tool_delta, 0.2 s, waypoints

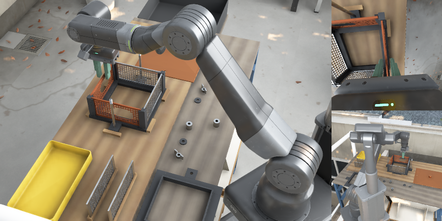R -212 939 1042, 0 100 0, -95 0 32, 20. Camera 1894, -1 73 68, 100 1 0

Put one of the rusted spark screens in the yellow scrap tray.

R500500510500500500500
